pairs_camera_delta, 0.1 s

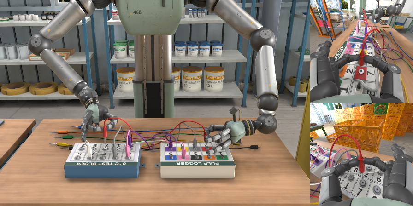R -183 96 1143, 41 51 -75, -91 17 -38, 7, tips 0 -14 128, 23 78 145, 0 11 131, -23 79 144. L 185 124 1164, -98 20 0, -7 -35 94, 6, tips 0 13 129, 23 -78 145, 0 -11 132, -23 -79 145. Base. Camera 671, -2 -92 -38

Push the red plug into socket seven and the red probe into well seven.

R: position x=+0 y=+5 z=+6 rotation rx=+0.1 ry=+0.0 rz=-0.3 grip=-7 thumb thumb_x=+0 thumb_y=+22 thumb_z=-16 index index_x=+0 index_y=+1 index_z=+0 middle middle_x=+0 middle_y=-34 middle_z=-31 ring ring_x=+0 ring_y=-2 ring_z=+1 | L: position x=+4 y=+5 z=+4 grip=-6 thumb thumb_x=+0 thumb_y=-23 thumb_z=-18 index index_x=+0 index_y=+0 index_z=+0 middle middle_x=+0 middle_y=+35 middle_z=-32 ring ring_x=+0 ring_y=+0 ring_z=+0
